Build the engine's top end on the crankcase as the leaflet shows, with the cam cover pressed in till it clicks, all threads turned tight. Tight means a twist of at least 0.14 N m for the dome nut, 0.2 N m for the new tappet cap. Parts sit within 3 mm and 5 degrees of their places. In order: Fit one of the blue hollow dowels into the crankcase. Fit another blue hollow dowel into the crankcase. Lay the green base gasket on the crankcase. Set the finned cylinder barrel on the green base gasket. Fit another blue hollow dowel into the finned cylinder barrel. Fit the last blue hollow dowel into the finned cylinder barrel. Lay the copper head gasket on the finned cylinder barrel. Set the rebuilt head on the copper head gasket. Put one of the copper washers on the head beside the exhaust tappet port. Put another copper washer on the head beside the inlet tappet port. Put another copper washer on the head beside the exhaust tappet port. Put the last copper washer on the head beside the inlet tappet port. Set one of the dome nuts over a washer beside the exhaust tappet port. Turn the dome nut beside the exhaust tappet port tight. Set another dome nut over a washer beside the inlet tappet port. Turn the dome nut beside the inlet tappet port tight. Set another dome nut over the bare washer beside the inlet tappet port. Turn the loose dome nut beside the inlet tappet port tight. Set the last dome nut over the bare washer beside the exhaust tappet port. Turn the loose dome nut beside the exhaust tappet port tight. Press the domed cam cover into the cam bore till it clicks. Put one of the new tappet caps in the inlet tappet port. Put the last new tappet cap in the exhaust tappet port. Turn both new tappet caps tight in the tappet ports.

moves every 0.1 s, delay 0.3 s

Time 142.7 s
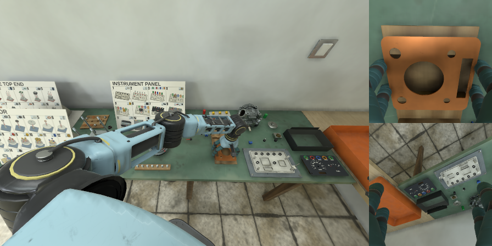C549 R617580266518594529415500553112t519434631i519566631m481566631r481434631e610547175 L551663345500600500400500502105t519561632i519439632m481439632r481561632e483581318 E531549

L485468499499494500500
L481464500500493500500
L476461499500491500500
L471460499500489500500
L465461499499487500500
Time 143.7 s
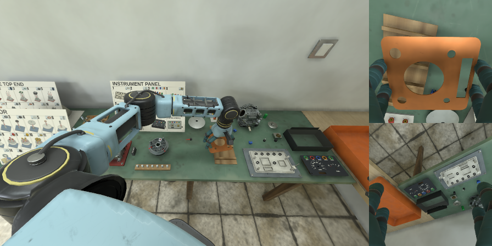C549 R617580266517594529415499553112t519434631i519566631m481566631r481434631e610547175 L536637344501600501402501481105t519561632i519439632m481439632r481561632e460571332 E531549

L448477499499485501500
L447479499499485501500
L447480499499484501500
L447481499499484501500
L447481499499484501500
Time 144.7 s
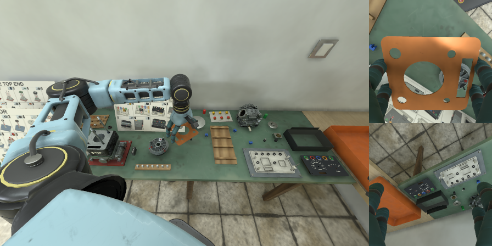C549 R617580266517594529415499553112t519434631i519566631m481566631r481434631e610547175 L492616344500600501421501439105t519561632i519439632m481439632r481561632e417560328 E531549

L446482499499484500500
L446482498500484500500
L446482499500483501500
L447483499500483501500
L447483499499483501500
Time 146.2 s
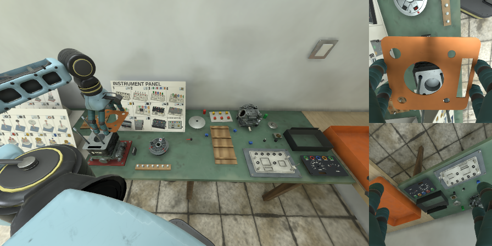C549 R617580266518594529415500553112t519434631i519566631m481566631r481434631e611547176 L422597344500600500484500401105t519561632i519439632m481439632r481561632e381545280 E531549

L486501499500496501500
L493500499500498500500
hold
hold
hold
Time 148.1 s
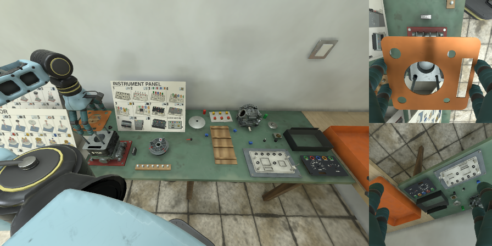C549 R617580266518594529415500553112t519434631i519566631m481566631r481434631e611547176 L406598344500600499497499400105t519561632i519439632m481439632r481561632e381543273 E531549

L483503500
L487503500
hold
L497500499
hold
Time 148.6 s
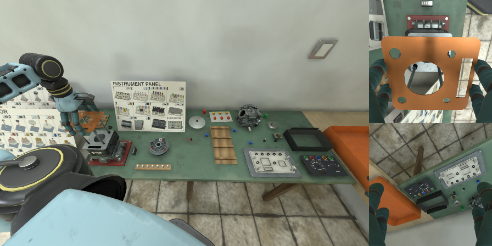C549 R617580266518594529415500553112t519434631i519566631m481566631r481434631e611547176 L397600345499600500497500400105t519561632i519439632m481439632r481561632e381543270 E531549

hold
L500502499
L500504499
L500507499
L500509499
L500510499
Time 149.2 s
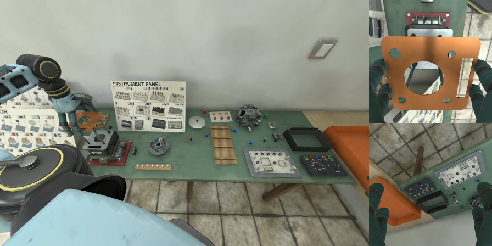C549 R617580266518594529415500553112t519434631i519566631m481566631r481434631e611547176 L396601345499600500497500400105t519561632i519439632m481439632r481561632e381543270 E531549

L500510499
L500508499e500503502
L500506499e500503502
Le500503501
hold
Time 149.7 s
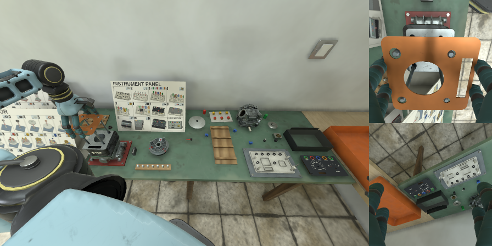C549 R617580266518594529415500553112t519434631i519566631m481566631r481434631e611547176 L396605345499600500497500400105t519561632i519439632m481439632r481561632e381543270 E531549

hold
hold
L500504499
L500510499
L500520499
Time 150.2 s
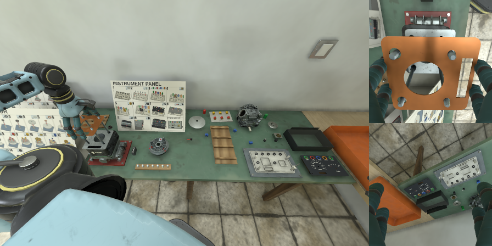C549 R617580266518594529415500553112t519434631i519566631m481566631r481434631e611546176 L396606345499600500497500400105t519561632i519439632m481439632r481561632e381544271 E531549

L499528499500499500500
L499534499
L499536499
L500534499500500501500
L500530499
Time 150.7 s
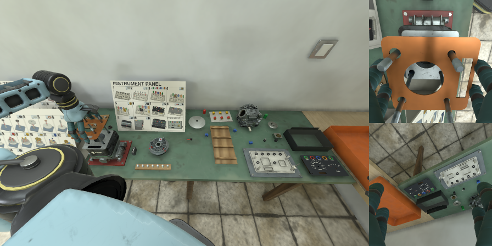C549 R617580266518594529415500553112t519434631i519566631m481566631r481434631e611546176 L395614345499600500498500400105t519561632i519439632m481439632r481561632e381544272 E531549

L500523499e500504506
L500517499e500506505
L500510499
L500506499
hold
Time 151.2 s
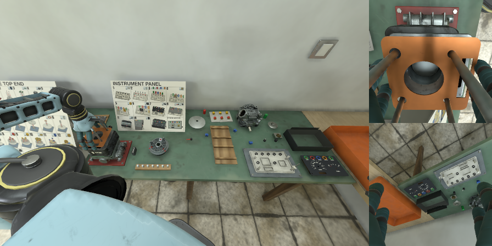C549 R617580266518594529415500553112t519434631i519566631m481566631r481434631e611547176 L395629345498600499498499400105t519561632i519439632m481439632r481561632e381546276 E531549

hold
hold
Lt500493501i500511502m500510502r500490502
Lt500498501i500504501m500503501r500497501
Lt500501500i500499500m500499500r500501500
Lt500503500i500497500m500497500r500503500
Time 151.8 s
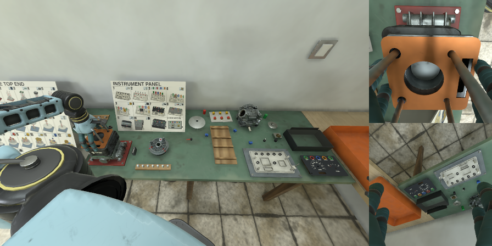C549 R617580266518594529415500553112t519434631i519566631m481566631r481434631e611547176 L395630345498600500498500400105t519561632i519439632m481439632r481561632e381546276 E531549

hold
hold
Li500500501
L500498499
L500495499m500501501
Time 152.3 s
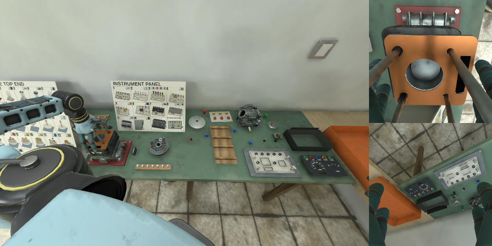C549 R617580266518594529415500553112t519434631i519566631m481566631r481434631e611547176 L395631345498600500498500400112t519564632i519436631m481436631r481564632e381546276 E531549

L500488499
L500480499m500500501
L500470498t500501500i500499500m500499500r500501500
L500461498
L500454499i500498499m500499499
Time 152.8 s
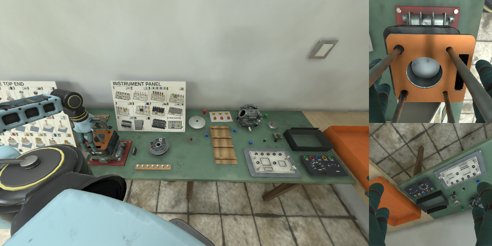C549 R617580266518594529415500553112t519434631i519566631m481566631r481434631e611547176 L395628345498600500498500400112t519564632i519436632m481436632r481564632e381546276 E531549

L500449499t500501499m500499499r500501499e500497492
L500450499e500499494
L500454499t500501500
L500464499
L500475499
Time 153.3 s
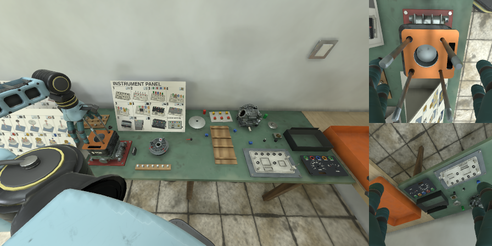C549 R617580266518594529415500553112t519434631i519566631m481566631r481434631e611547176 L395610345498600500498500400112t519565631i519434631m481435631r481565631e381544272 E531549

L500486500
hold
hold
hold
L504499502500501500500
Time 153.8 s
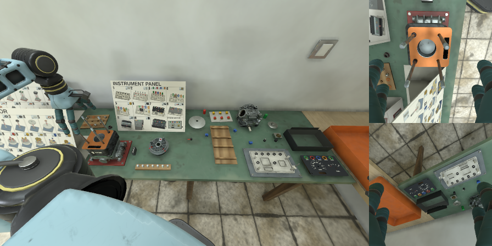C549 R617580266518594529415500553112t519434631i519566631m481566631r481434631e611546176 L395597345498600500498500400112t519566631i519434631m481434631r481566631e381543270 E531549

L510498506
L518496512500503500500
L526496518499504500500
L537497526499506499500
L545499532500507499500
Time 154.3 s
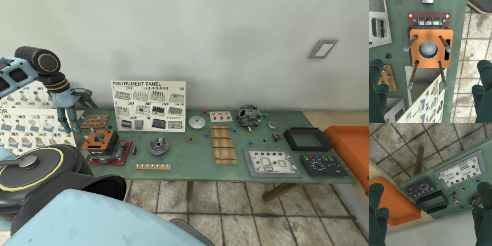C549 R617580266518594529415500553112t519434631i519566631m481566631r481434631e611547176 L397596347498600499497499400112t519566631i519434631m481434631r481566631e381543272 E531549

L551501538501508499500
L554504540501509499500
L554507540501510499500
L551509537501510499500
L544510532502508499500
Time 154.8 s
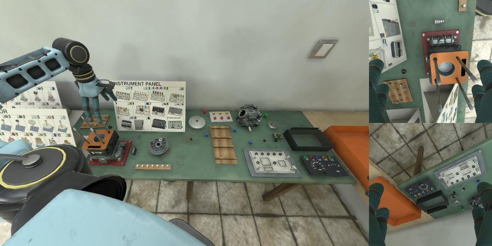C549 R617580266518594529415500553112t519434631i519566631m481566631r481434631e611547176 L418596362499600498486498401112t519566631i519434631m481434631r481566631e386546294 E531549

L536508526502506499500
L526506519502505499500
L517503513
L509502506
L503500502501501500500
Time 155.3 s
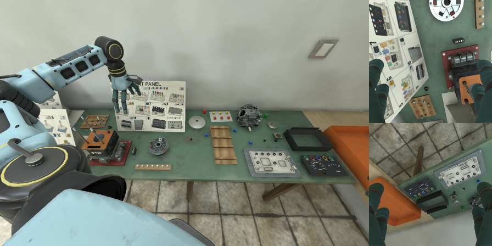C549 R617580266518594529415500553112t519434631i519566631m481566631r481434631e611547175 L436600375500600499475499403112t519566631i519434631m481434631r481566631e394551309 E531549

hold
hold
hold
B501499496
B503497485
B505494468
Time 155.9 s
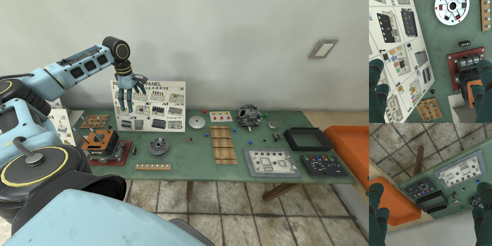C549 R617580266518594529415500553112t519434631i519566631m481566631r481434631e611547176 L439600378500600500472500404112t519566631i519434631m481434631r481566631e398552314 E531549

B507491453
B509489441
B510488434
B511487431
B510487433
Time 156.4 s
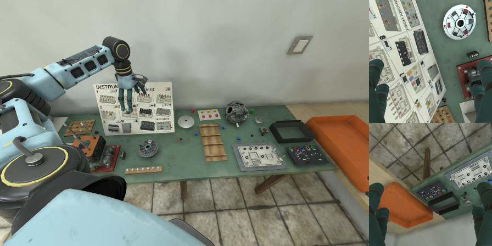C549 R617580266518594529415500553112t519434631i519566631m481566631r481434631e611547175 L439601378500600500472500404112t519566631i519434631m481434631r481566631e398552313 E531549

B509488440
B508491451
B506494465
B503497481
B502499490
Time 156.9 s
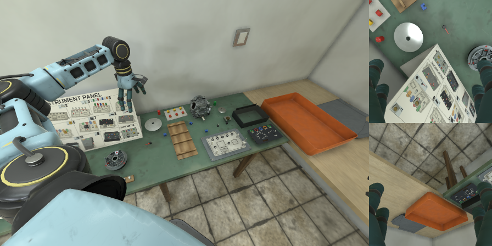C549 R617580266518594529415500553112t519434631i519566631m481566631r481434631e610547177 L439600377500600500472500404112t519566631i519434631m481434631r481566631e395552311 E531549

B506502483
B511505467
B517506452
B521507441
B523508433
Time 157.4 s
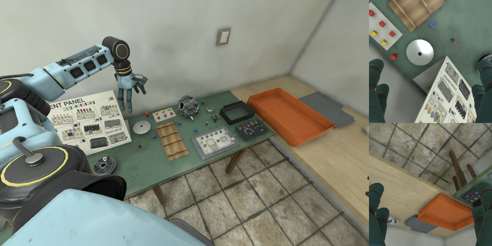C548 R617579266518594529415500553112t519434631i519566631m481566631r481434631e612547177 L439600378500600500472500404112t519566631i519434631m481434631r481566631e397552312 E531549

B523508431
B523508435
B520507443
B516505454
B510503469
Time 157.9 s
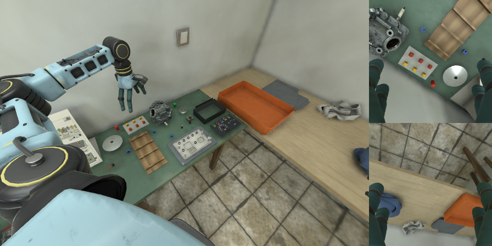C549 R617580266518594529415500553112t519434631i519566631m481566631r481434631e611547175 L439601377500600500472500404112t519566631i519434631m481434631r481566631e398552313 E531549

B505502486
hold
hold
hold
hold
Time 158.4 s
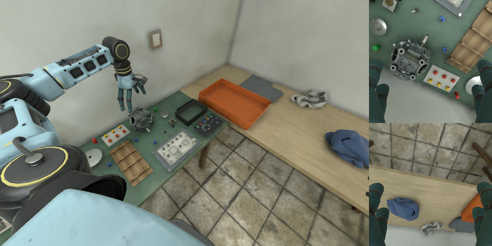C549 R617580265518594529415500553112t519434631i519566631m481566631r481434631e610547175 L439600377500600500472500404112t519566631i519434631m481434631r481566631e397552313 E531549

hold
hold
hold
hold
L498505502500503500500
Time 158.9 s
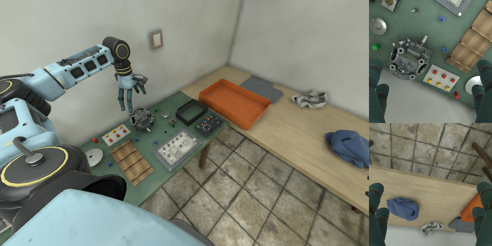C549 R617580266518594529415500553112t519434631i519566631m481566631r481434631e611547175 L439601378500600500472500404112t519566631i519434631m481434631r481566631e397552313 E531549

L497512507500506500500
L496524514500511500500
L494534519500516500500
L491545526501522500500
L489552530501526500500
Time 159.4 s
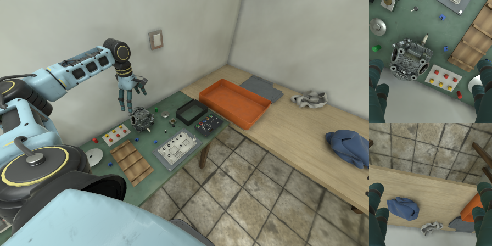C549 R617580266518594529415500553112t519434631i519566631m481566631r481434631e611547176 L438603379500600500468500405112t519566631i519434631m481434631r481566631e398553314 E531549

L489551530501525500500
L491545526501522500500
L493534519502517500500
L495523513502512500500
L497511506
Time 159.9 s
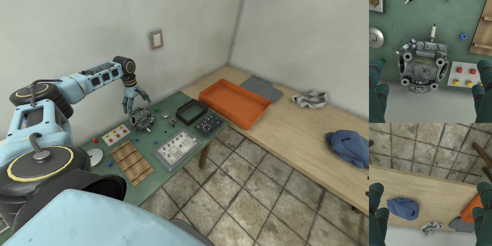C549 R617580266518594529415500553112t519434631i519566631m481566631r481434631e611547175 L435624391500600499438499421112t519566631i519434631m481434631r481566631e405559320 E531549

hold
hold
hold
L499505500
L499512500
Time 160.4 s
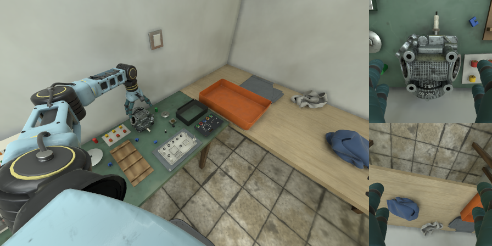C549 R617580266518594529415500553112t519434631i519566631m481566631r481434631e611547175 L433632396501600500428500431112t519566631i519434631m481434631r481566631e411563324 E531549

L499522500
L500528500501501501500
L500529499
L500526499
L500519499
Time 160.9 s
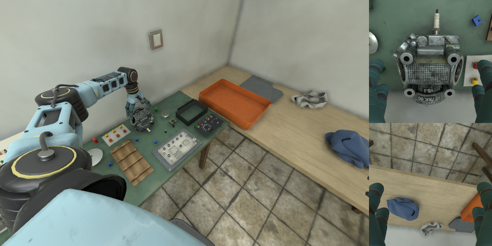C549 R617580266518594529415500553112t519434631i519566631m481566631r481434631e611547175 L433637397500600500428500431112t519566631i519434631m481434631r481566631e412564324 E531549

L499513499
hold
hold
hold
hold
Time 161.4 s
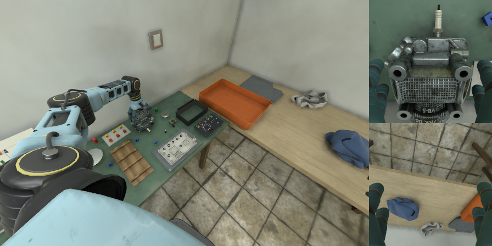C549 R617580266518594529415500553112t519434631i519566631m481566631r481434631e611547175 L433647397500600501427500431112t519566631i519434631m481434631r481566631e415568325 E531549

Lt500488500i500512500m500512500r500487500
hold
Li500512500m500511500r500488500
Lt500500499i500498500m500510500r500489500
Lt500505500m500511500r500488500
Lm500511500r500488500
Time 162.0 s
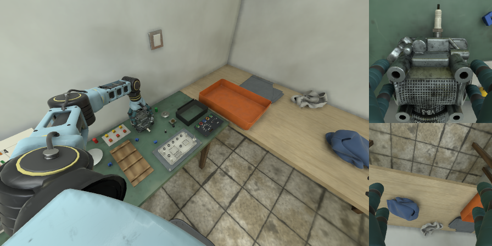C549 R617580266518594529415500553112t519434631i519566631m481566631r481434631e611547175 L433647397499600501427500431099t519557631i519442631m481444632r481556631e415569325 E531549

L500500499m500511500r500489500
Lt500498500i500502500m500500499r500499500
Lt500481503i500528503m500524499r500475498
Lt500463501i500554497m500548489r500452487
Lt500453496i500569486m500562476r500438474
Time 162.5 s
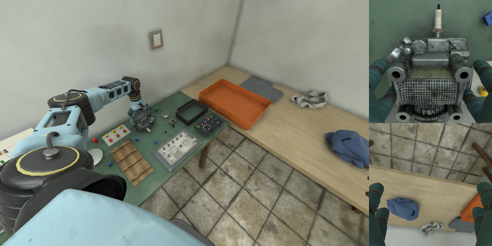C549 R617580266518594529415500553112t519434631i519566631m481566631r481434631e611547175 L433647397499600501427500431106t519561631i519439631m481453631r481545631e415569325 E531549

Li500562484m500561475r500439473
hold
Lm500559476r500440474
Li500561483
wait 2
L498498500
L498496500
L498493500
L499490500
L500489499
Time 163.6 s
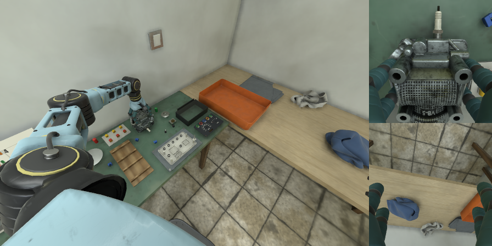C549 R617580266518594529415500553112t519434631i519566631m481566631r481434631e611547176 L433647396500600501427500431081t520548633i519451633m481456631r481543631e415569325 E531549

L501488498
hold
hold
hold
L501489498
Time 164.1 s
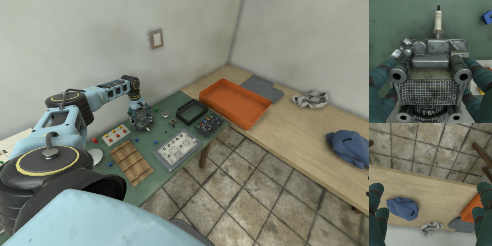C549 R617579265518594529415500553112t519434631i519566631m481566631r481434631e611547174 L433646396500600500427500431081t520548633i519451633m481457631r481543631e415568324 E531549

hold
hold
hold
hold
hold
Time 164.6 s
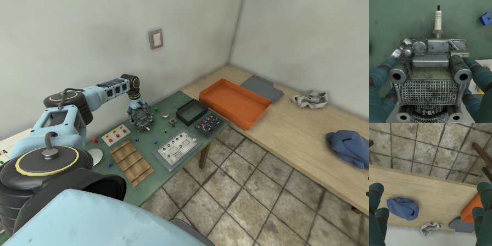C549 R617579265518594529415500553112t519434631i519566631m481566631r481434631e611547174 L433644396500600500427500431081t519548633i519451633m481456631r481543631e414567324 E531549

L501493498
L501492497
hold
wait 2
L501492498
L501490498501500501500
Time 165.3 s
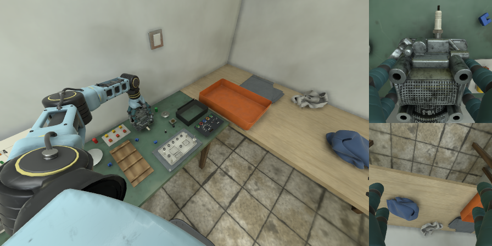C549 R617579265518594529415500553112t519434631i519566631m481566631r481434631e611547174 L433644396500600500427500431081t519548633i519451633m481456631r481543631e414567324 E531549

L501486498501501501500
L501482496501502501500
L501478495502505501500
L502474493502508501500
L502471491502512501500
L504468489502516500500
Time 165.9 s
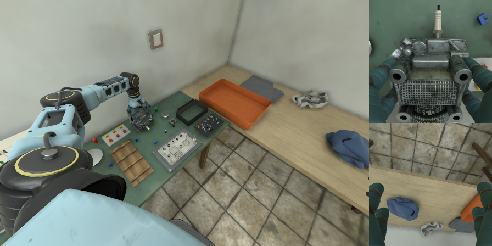C549 R617579265518594529415500553112t519434631i519566631m481566631r481434631e611547174 L433641395500600500427500432081t519548633i519451633m481456631r481542631e413566323 E531549

L505466488502520500500
L505464486502523501500
L506464484502525501500
L506465483503527501500
L506466482503528501500
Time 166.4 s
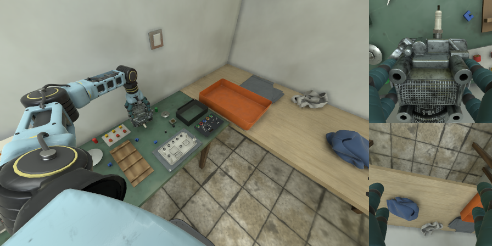C549 R617579265518594529415500553112t519434631i519566631m481566631r481434631e611547174 L434631393500600503415501448081t519548633i519451633m481456631r481542631e407561320 E531549

L507467482503529502500
L507468481502529502500
L507469481502528502500
L507469481503528502500
L507470480503528502500
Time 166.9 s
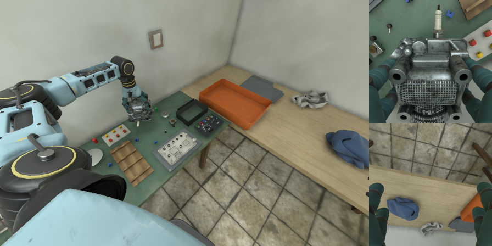C549 R617580265518594529415500553112t519434631i519566631m481566631r481434631e611547174 L436618386500600506401501487081t519548633i519451633m481456631r481542631e400556315 E531549

L508471480503529502500
L508471480503529502500
L508471480503528502500
L507471480503528502500
L508472479503528502500
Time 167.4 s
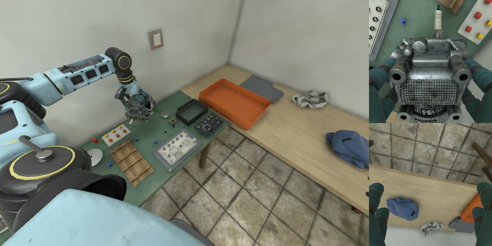C549 R617580265518594529415500553112t519434631i519566631m481566631r481434631e611547175 L439607378500600509405497531081t519548633i519451633m481456631r481542631e396552310 E531549

L508471480504528502500
L508472480503528503500
L508471480503528503500
L507471480503528503500e495499494
L507471480504528503500
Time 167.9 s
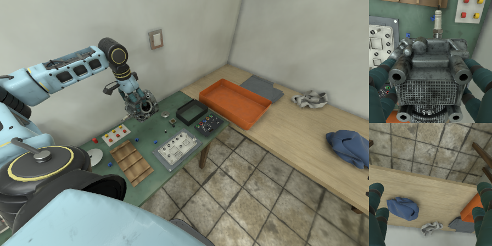C549 R617580265518594529415500553112t519434631i519566631m481566631r481434631e611547175 L442596370501599513430491571081t519548633i519451633m481456631r481542631e392548305 E531549

L507471480504528503500
L508471480503528503500
L508471480503528504500
L508471480503528504500
L508472480503528504500
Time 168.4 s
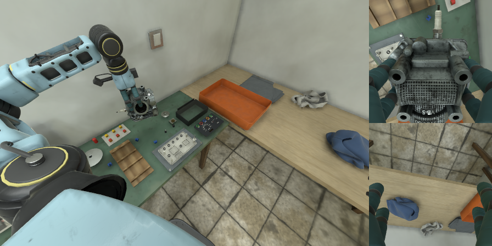C549 R617579265518594529415500553112t519434631i519566631m481566631r481434631e611547175 L445586363501599516464485592081t519548633i519451633m481456631r481542631e390547302 E531549

L507471480503528504500
L507472480503527504500
L507473481503526504500
L507475482503523504500
L506477484503521503500
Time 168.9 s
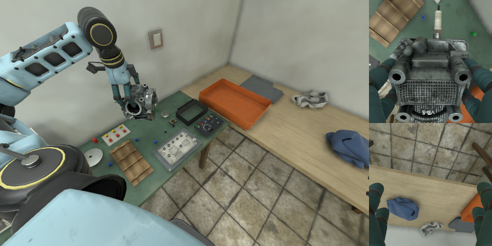C549 R617579265518594529415500553112t519434631i519566631m481566631r481434631e611547175 L448576355502598519508481598081t519548633i519451633m481456631r481542631e389546301 E531549

L505480487502517502500
L504483489502514502500
L503486491501510501500
L502489493501507501500
hold
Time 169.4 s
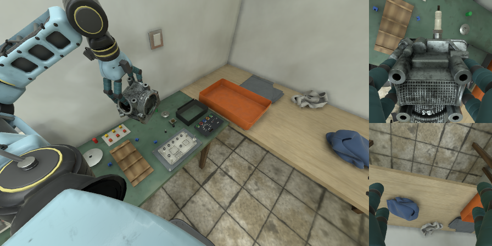C549 R617579266518594529415500553112t519434631i519566631m481566631r481434631e611547175 L450567349502597522543479588081t519548633i519451633m481456631r481542631e389546301 E531549

hold
hold
hold
hold
L501495496
hold
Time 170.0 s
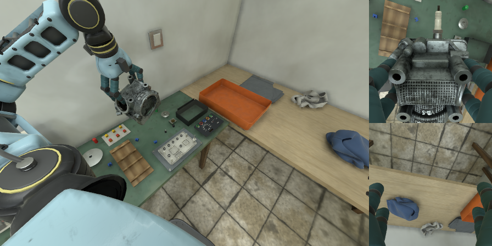C549 R617579266518594529415500553112t519434631i519566631m481566631r481434631e611547175 L451565347502597523552479583081t519548633i519451633m481456631r481542631e390546302 E531549

hold
L500495497
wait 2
B499500500
B495501499
B489502498
B484503497
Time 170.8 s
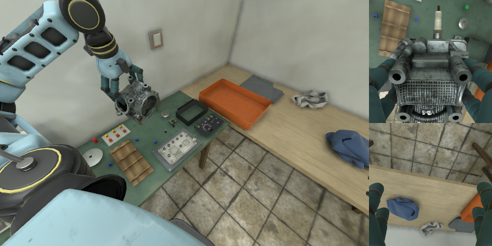C549 R617579266518594529415500553112t519434631i519566631m481566631r481434631e611547175 L451565347502597523552479583081t519548633i519451633m481456631r481542631e390546302 E531549

B478504496
B473506496
Li501560484m501560476r501441474 B468507495
L499495498500500498500 B463507494
B458508492
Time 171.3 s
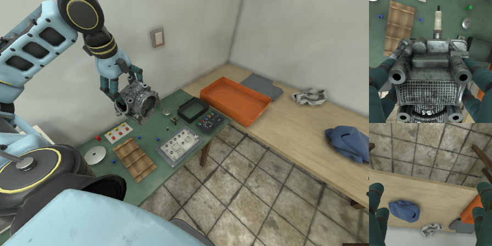C549 R617579265518594529415500553112t519434631i519566631m481566631r481434631e610547175 L451565346502597523552479583081t519548633i519451633m481456631r481542631e389546301 E531549

B453509492
L500494495 B449510491
B446511491
B442512490
B438513489
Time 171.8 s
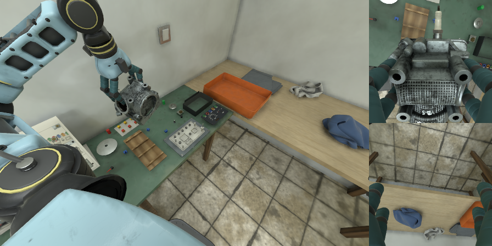C549 R617579265518594529415500553112t519434631i519566631m481566631r481434631e612547177 L451565347503597523552479583081t519548633i519451633m481456631r481542631e391546302 E531549

B436513489
B433514489
B431514488
B429514487
B428515487
